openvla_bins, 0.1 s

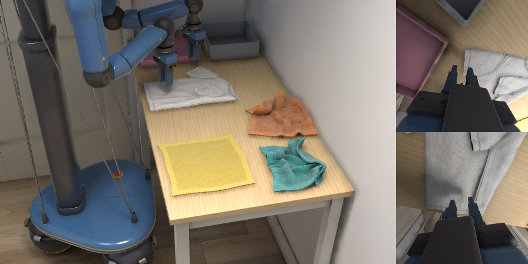R -122 -199 1979, 0 80 60, 59 48 -65, 30. L -16 -317 2145, 0 80 60, 61 47 -64, 24. Base. Camera 1093, 0 -80 -60

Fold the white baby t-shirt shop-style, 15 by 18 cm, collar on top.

123 126 132 128 136 134 82 130 131 129 128 134 133 73 128 128 128
